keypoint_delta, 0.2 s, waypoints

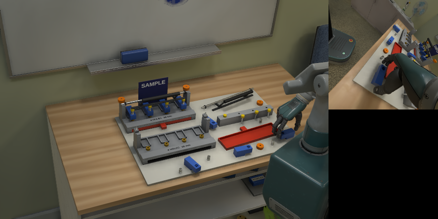R 539 1152 1420, 0 100 0, -90 0 -44, 80, tips 15 -1 124, 24 94 125, 6 94 125, -10 40 66, -21 39 59. Camera 1197, 3 60 80, 100 -4 0

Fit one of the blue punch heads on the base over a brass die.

R500506500496500499504500501t500500500i500500500m500500500r500500500l500500500
